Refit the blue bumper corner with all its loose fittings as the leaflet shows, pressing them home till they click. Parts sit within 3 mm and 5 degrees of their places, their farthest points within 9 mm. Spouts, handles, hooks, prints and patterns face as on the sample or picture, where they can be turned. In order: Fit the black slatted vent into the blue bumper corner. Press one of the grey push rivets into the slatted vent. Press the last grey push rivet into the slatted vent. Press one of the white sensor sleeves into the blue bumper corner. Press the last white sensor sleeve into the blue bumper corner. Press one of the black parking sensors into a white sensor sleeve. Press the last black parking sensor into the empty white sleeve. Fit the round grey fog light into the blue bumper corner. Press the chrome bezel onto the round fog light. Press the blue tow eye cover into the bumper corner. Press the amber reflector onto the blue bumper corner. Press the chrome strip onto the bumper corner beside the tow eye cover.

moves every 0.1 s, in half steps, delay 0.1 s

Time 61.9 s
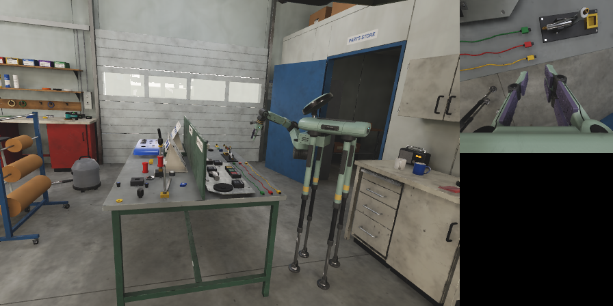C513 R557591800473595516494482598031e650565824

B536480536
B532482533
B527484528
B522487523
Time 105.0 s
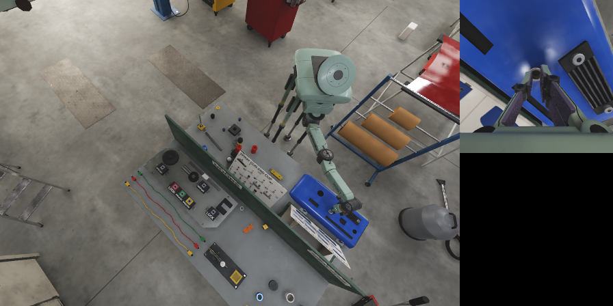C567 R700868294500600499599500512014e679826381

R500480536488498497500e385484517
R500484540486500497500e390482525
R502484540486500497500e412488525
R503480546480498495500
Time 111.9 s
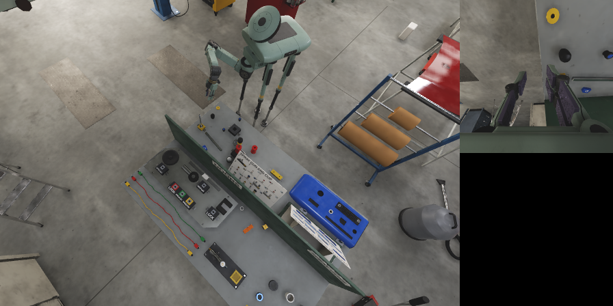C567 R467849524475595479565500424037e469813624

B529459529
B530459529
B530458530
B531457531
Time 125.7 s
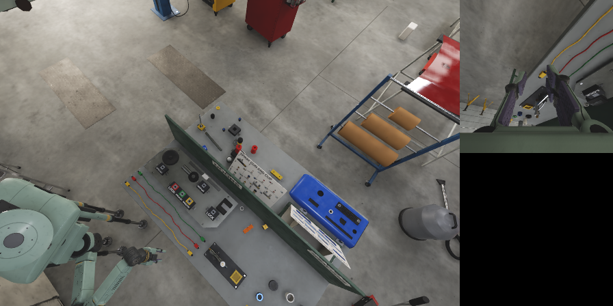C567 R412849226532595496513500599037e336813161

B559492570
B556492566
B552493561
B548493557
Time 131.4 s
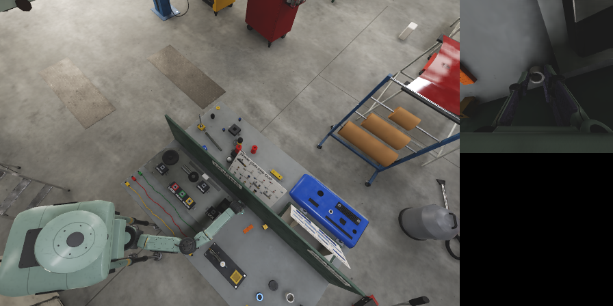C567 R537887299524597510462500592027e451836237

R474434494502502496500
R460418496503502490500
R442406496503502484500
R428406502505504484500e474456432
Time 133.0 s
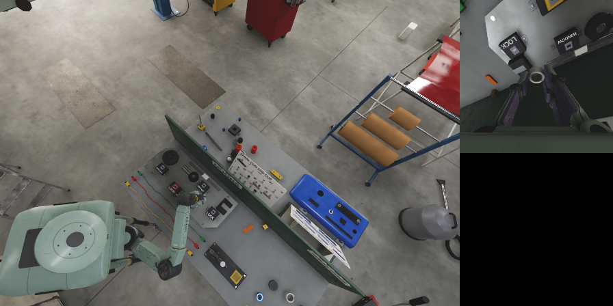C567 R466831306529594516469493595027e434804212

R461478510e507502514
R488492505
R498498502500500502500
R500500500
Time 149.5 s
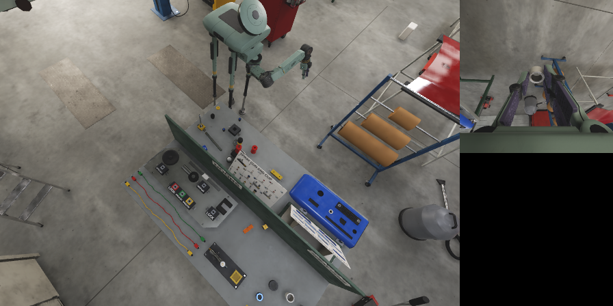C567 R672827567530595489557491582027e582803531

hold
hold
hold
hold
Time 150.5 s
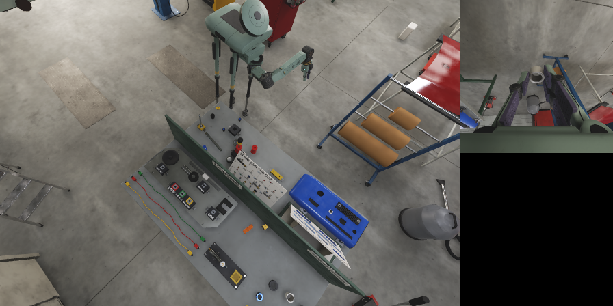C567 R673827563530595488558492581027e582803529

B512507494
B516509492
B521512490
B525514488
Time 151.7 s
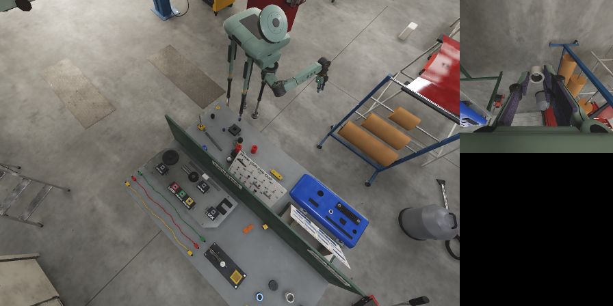C567 R700827531528595485568491573027e604803510

B554530473
B558532471
B560532470
B561533469
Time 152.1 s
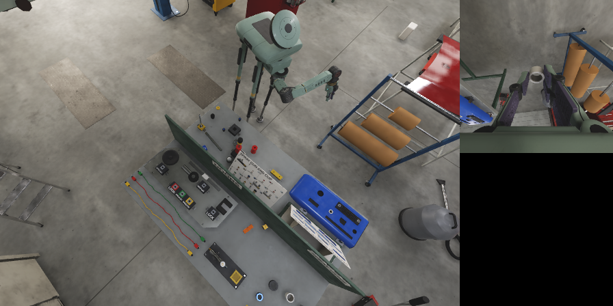C567 R715827508527595482574491567027e617803496

B563534468
B564534468
B565534468
B567536466
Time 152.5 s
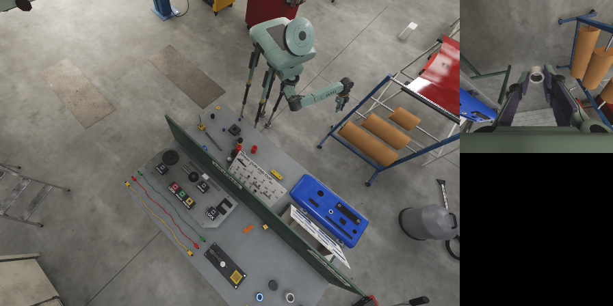C567 R730827481525595480580492560027e631803478

B567536466
B567536466
B567536466
B569537465
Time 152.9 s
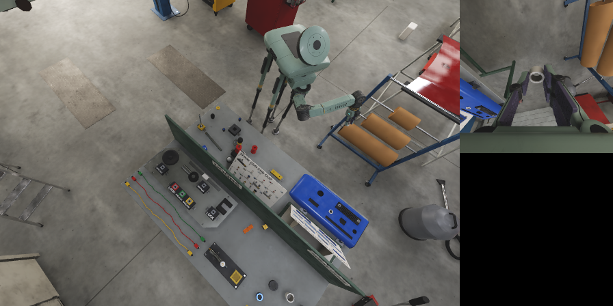C567 R742826451523595477586491551027e644803457

B567536467
B568536467
B566535467
B565535467
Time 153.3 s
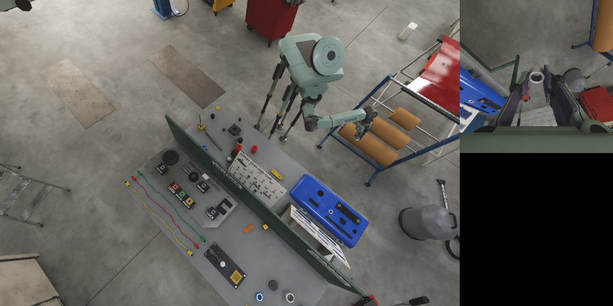C567 R753827419521595475590491542027e655803436

B563534468
B562534469
B560532470
B557531471
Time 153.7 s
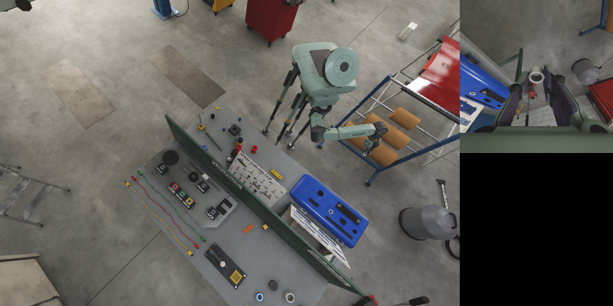C567 R759827389518595474594491534027e663803414

B555530472
B551528474
B550527475
B546525477
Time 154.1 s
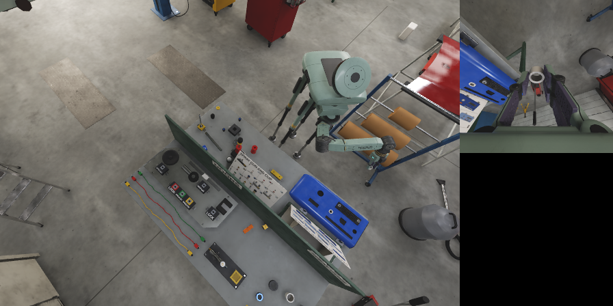C567 R762827363516595472596491526027e669803395

B543524478
B540522480
B536520482
B533518483
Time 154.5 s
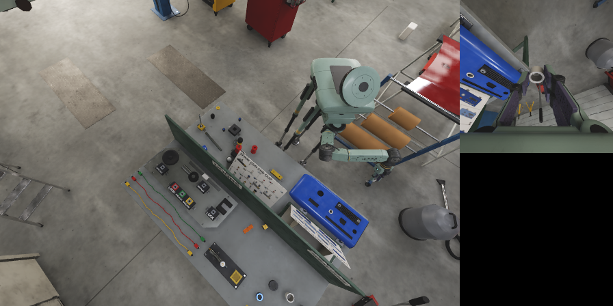C567 R763827342514595471598491520027e672803380

B528516486
B524514488
B520511490
B516509491
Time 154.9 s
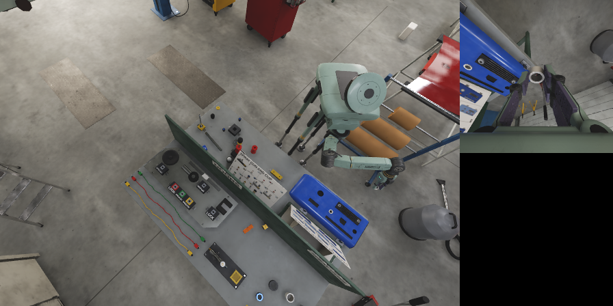C567 R763827328513595471598491516027e674803369

B513507493
B509505496
hold
hold
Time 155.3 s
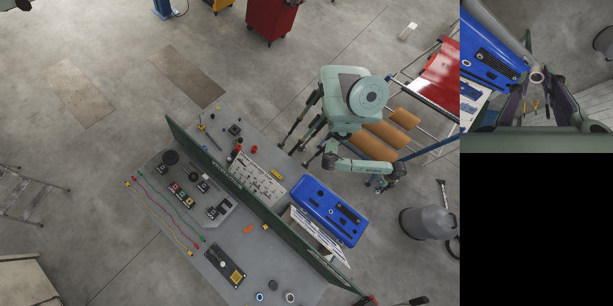C567 R762827323512595471599492514027e674803364

hold
hold
hold
R486510471
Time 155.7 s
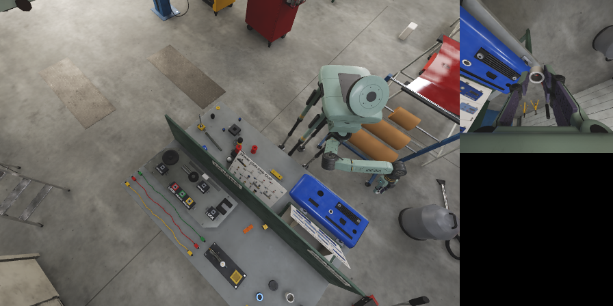C567 R762827323512595470599492514027e674803364

R472522440498500502500
R459534413496500504500
R452538399494502506500
R451542391494502506500
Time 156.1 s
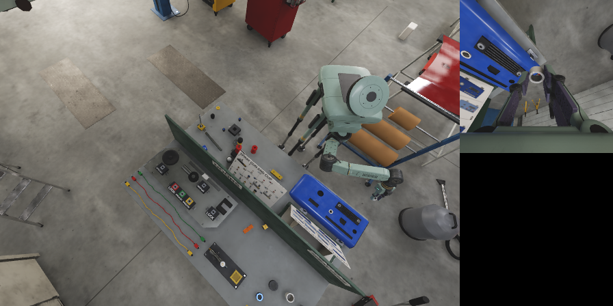C567 R756832309511595469599494514027e673807363

R451548385492502505500
R455552389
R455554391496502504500
R457560391502500506500
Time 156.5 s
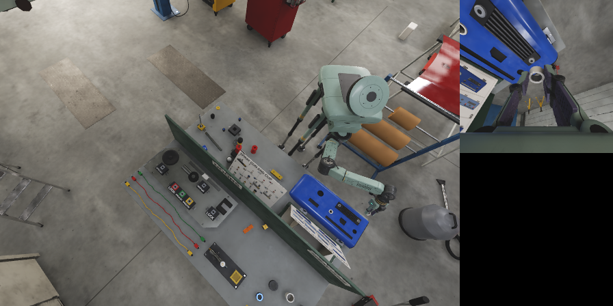C567 R746842286507594466599497513027e673813359

R462566397508500506500
R468576406512502505500
R475582420510502503500
R485574449506500502500
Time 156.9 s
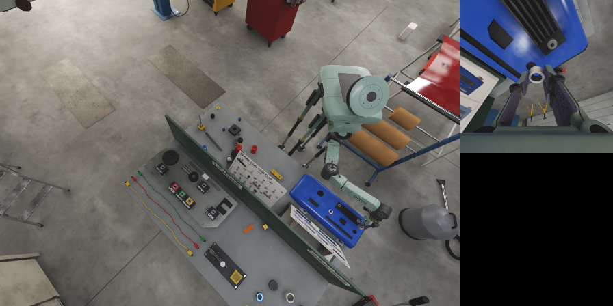C567 R738857265504596473599499512027e681821352

R492558475
R499530492
hold
hold
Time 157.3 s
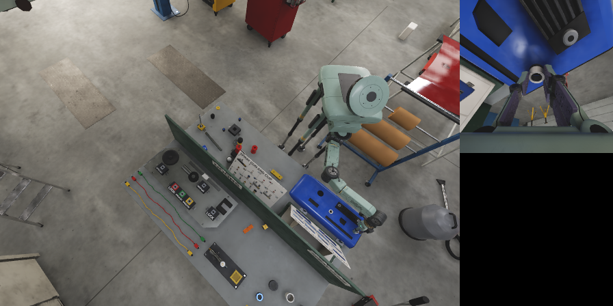C567 R736867260503597474599500512027e684827349

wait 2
R500500500
R500502500
R498504498
R500508498
R500510500
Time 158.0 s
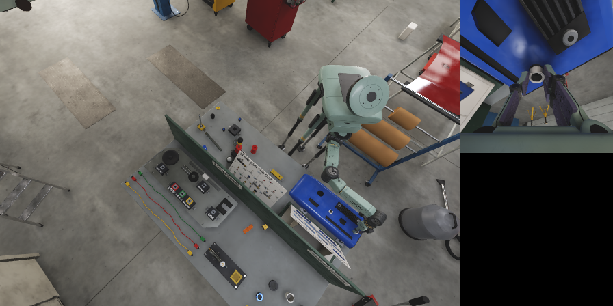C567 R736867260503597474599500513027e684827349

R500512502
R500512500
R500512500
hold
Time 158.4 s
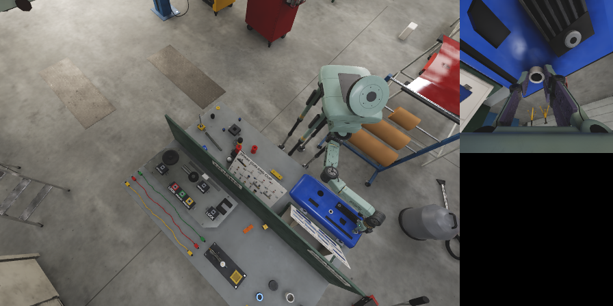C567 R736869260503597474599500513027e683828349

hold
R500500500
hold
hold
hold
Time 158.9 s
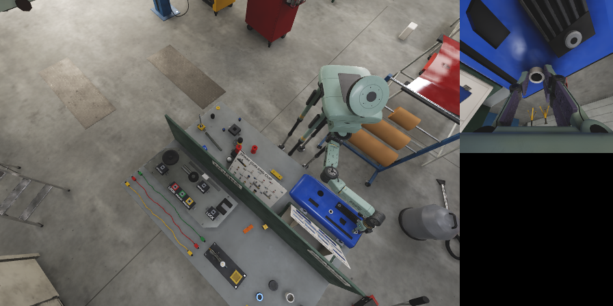C567 R736870260503597474599500512027e683828349

R500502500500500500513
hold
R500506500
hold
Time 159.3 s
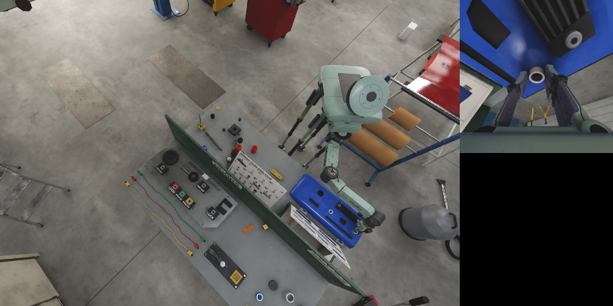C567 R736870260503597474599500512036e683828349

hold
hold
hold
R500500498506500500500
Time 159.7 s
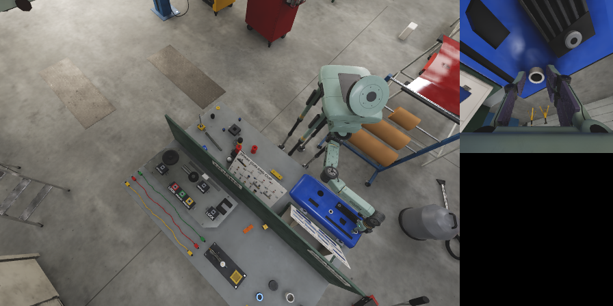C567 R736870260504597474599500513039e683828349

R500494498514500503500
R500488498522500503500
R500486498526500504500
R500488496526500504500
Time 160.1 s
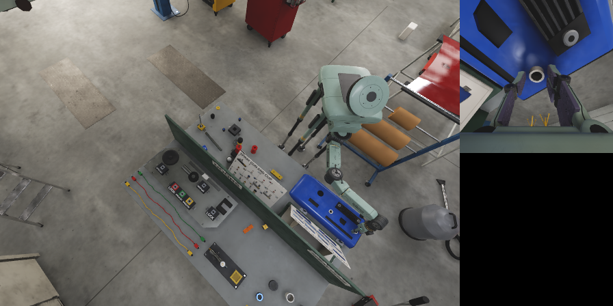C567 R736868260502599486599499513040e690827346

R502490496524500503500
R502494498516500503500
hold
R498500500
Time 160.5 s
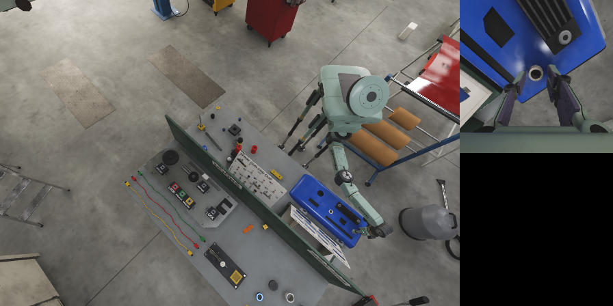C567 R737867259501600500599499513040e706826342

hold
R500500500500500500474
R500500500
hold
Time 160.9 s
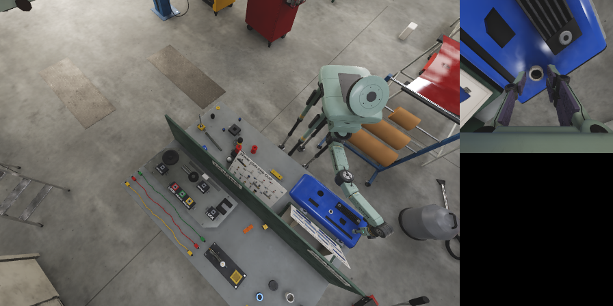C567 R736867259500600500599500513035e707826342

hold
hold
hold
hold
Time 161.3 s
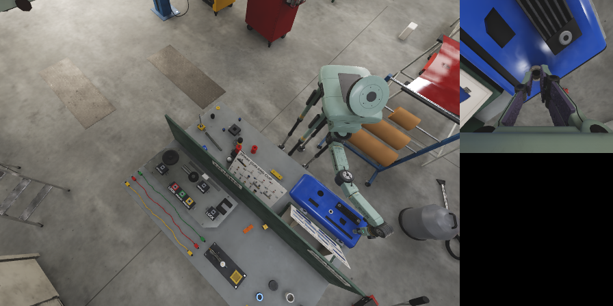C567 R736867259500600500599500513014e707826342

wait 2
R500504500
R500508500
R500512500
R500514500
R500516500
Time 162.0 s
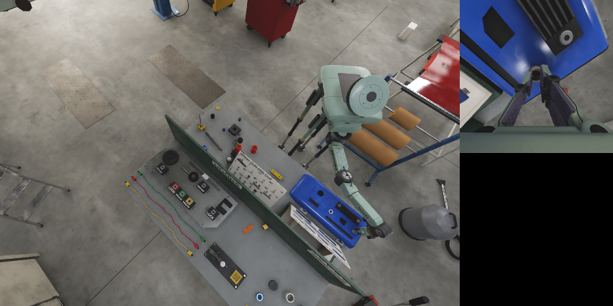C567 R736868259500600500599500513014e706826342

R500520500
R500518500
R500516500
R500518500
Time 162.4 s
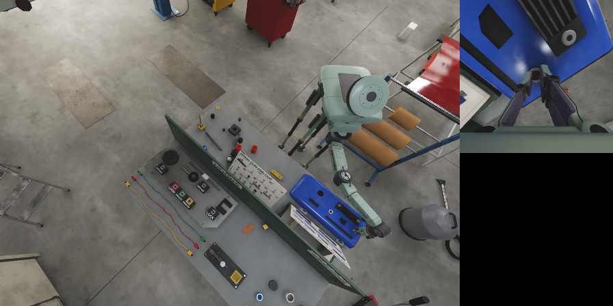C567 R736870259500600500599500513014e705827342

R500524500
R500526500
hold
R500516500
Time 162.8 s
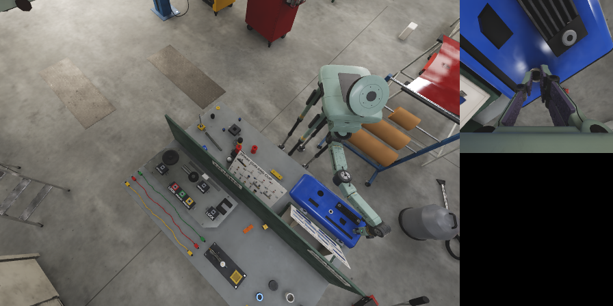C567 R736870259500600499599500513014e704828342

R500504500
R500494500
R500486500
R500486500
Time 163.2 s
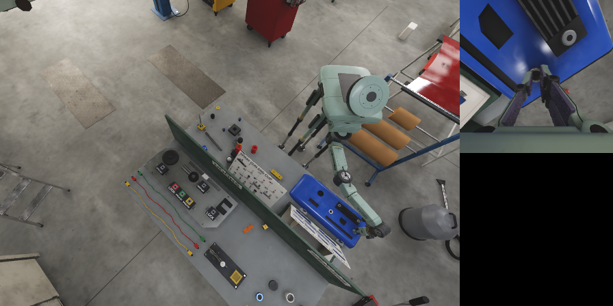C567 R736870259500600500599500513014e705827342

hold
hold
R492490507500500500536
R483478517498502500500
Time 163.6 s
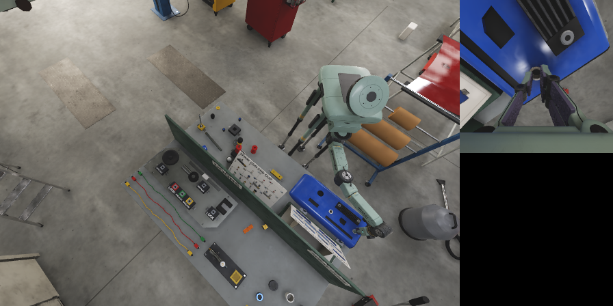C567 R736868259500600500599500513014e706826342

R468476530488502499500
R455480541480502499500
R445480549474504500500
R443480553466504500500
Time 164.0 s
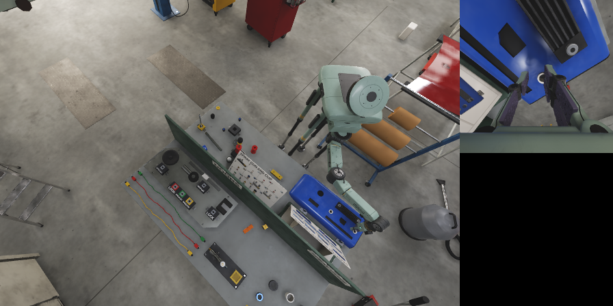C567 R730864265500600492599501512033e688824347

R438480560462504500500
R430480570470506500500
R421480579480508501500
R419482581492508501500
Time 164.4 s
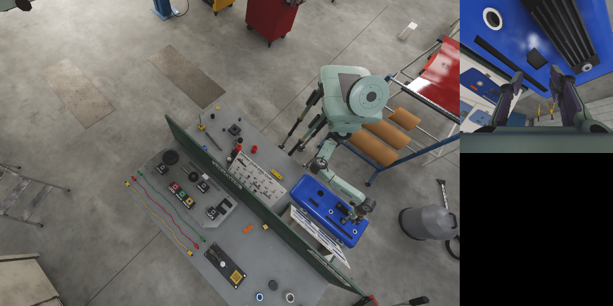C567 R717860278499595468600504507050e661822365

R417482581502508502500
R419484583506508502500e447500577
R419484585506508504500
R420486587508508504500
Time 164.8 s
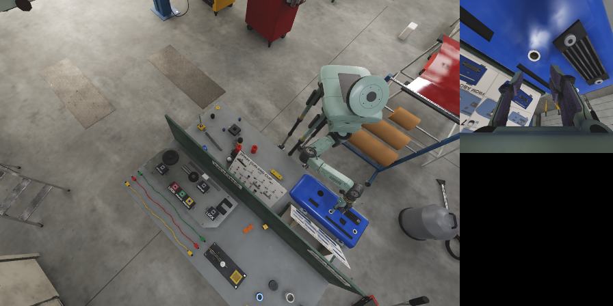C567 R700856296495593465600506501050e646821384

R427490582508506504500
R437496574506504504500
R454500561504504502500
R476500535
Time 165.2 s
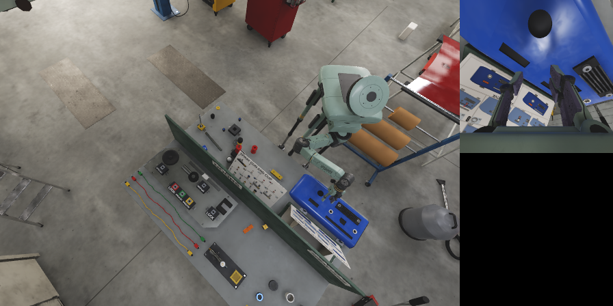C567 R685854313491594468600509497050e638821402

hold
hold
hold
hold
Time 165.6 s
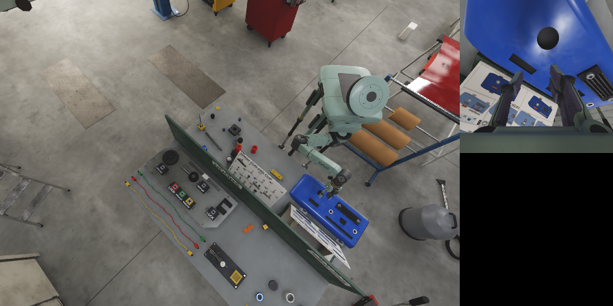C567 R682854317490594469600509496050e636822406

B500500495
B500499487
B500498478
B499497469
